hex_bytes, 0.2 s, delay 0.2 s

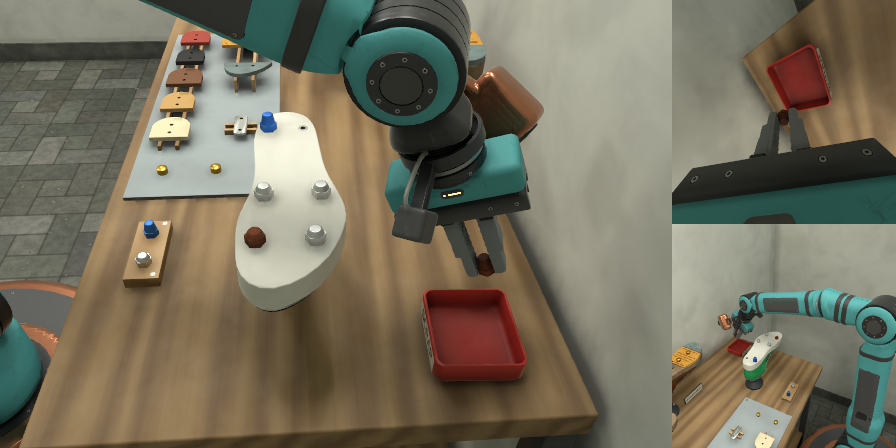R 146 377 383, 41 91 -1, -89 41 19, 15. Camera 1263, 1 66 75, 100 -1 0

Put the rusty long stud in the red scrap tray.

7FD80C812800800800FFF
